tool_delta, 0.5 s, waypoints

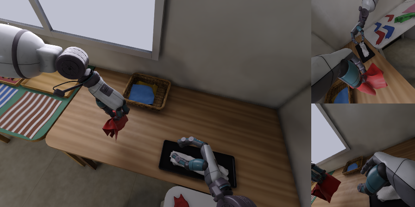R 132 577 194, -75 52 42, 49 0 87, 37, tips 21 29 153, 30 86 155, 6 87 154. L -133 557 328, -1 100 1, -96 -1 30, 0, tips 22 -49 151, 30 -69 153, 5 -70 153. Base. Camera 777, 6 81 58, 100 -7 0

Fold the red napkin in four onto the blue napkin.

R500500500500500500499t500500500i500500500m500500500 L475527490500501498499t501492498i500508497m500503499 B500500500
